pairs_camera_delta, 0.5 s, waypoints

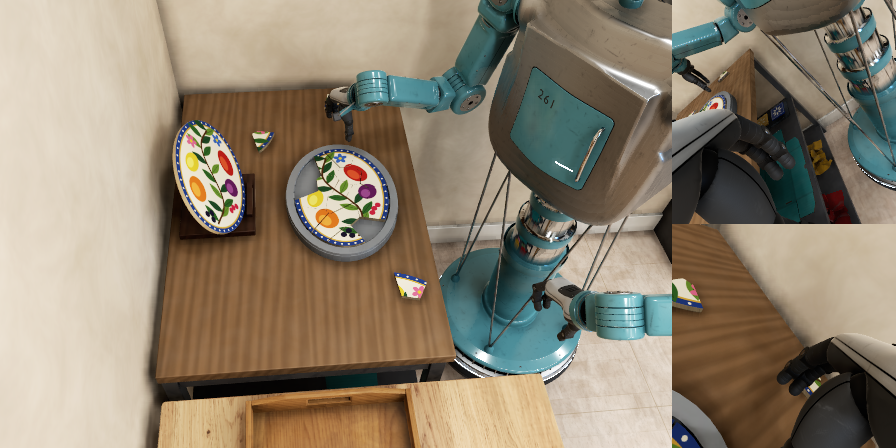R 11 -249 1525, -5 59 81, -43 -74 52, 76, tips 15 1 124, 24 92 126, 6 92 125. L 401 176 1133, -2 62 78, 32 74 -58, 52, tips 15 -13 124, 24 -80 126, 6 -80 126. Base. Camera 1107, 2 -62 -78

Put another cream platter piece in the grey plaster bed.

R: position x=-9 y=-109 z=+104 rotation rx=-2.5 ry=+8.3 rz=+8.2 grip=+1 thumb thumb_x=+0 thumb_y=+0 thumb_z=+0 index index_x=+0 index_y=+0 index_z=+0 middle middle_x=+0 middle_y=+0 middle_z=+0 | L: position x=+0 y=+0 z=+0 grip=+1 thumb thumb_x=+0 thumb_y=+0 thumb_z=+0 index index_x=+0 index_y=+0 index_z=+0 middle middle_x=+0 middle_y=-1 middle_z=+0 | base forward=+0 left=+0 turn_left=+0.0
